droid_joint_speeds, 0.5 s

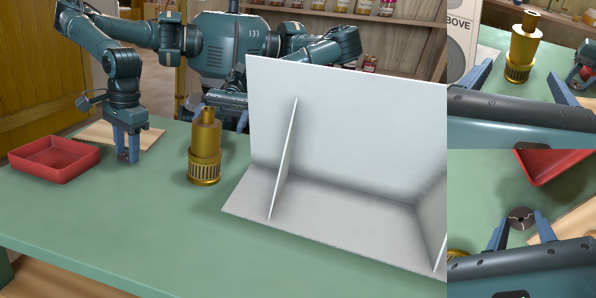R joints 109 50 -116 90 -78 80 83, 503 -298 17, -1 -1 -100, -73 -68 1, 45. L joints 102 8 -115 115 12 -76 -67, 498 -89 96, 90 -36 -25, -38 -93 0, 97. Torso joints 263. Base. Camera 1154 -183 364, -88 15 -45, 13 99 9

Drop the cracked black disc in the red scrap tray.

[0.15, 0.12, 0.09, -0.27, 0.06, 0.29, -0.36, 0.61, 0.00, 0.00, 0.00, 0.00, 0.00, 0.00, 0.00, 0.12, 0.000, 0.000, 0.000, 0.000]
